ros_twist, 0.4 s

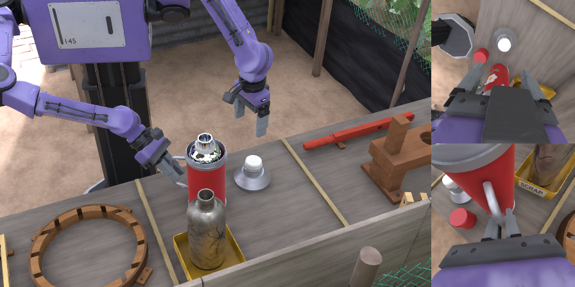R 452 239 108, 34 66 -67, 89 -46 0, 15. L 396 446 241, 0 0 -100, 86 52 0, 86. Camera 1413 300 1110, -73 4 -68, 6 100 -1

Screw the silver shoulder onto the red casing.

right_twist: {linear: {x: 0.000, y: 0.000, z: 0.000}, angular: {x: 0.00, y: 0.00, z: 0.00}}
right_gripper: {position: 0.000}
left_twist: {linear: {x: -0.015, y: 0.026, z: -0.143}, angular: {x: 0.01, y: 0.00, z: 0.67}}
left_gripper: {position: 0.086}
